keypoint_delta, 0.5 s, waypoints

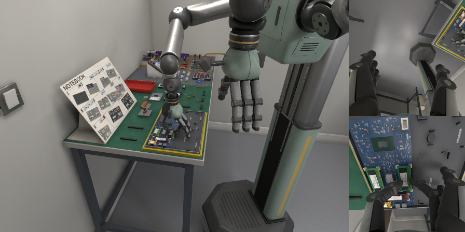R -7 584 828, 0 100 1, 98 0 -19, 13, tips 0 -18 143, 23 78 145, 0 13 145, -23 78 145. L 143 262 466, 0 100 0, -17 0 98, 126, tips 0 76 145, 23 -74 147, 0 -74 147, -23 -74 147. Base. Camera 620, 0 52 85, 100 0 0

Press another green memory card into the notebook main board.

R501501501512499498487499503t500504499i500502499m500494497r500502499 L501500500499499501499499501 B500500500
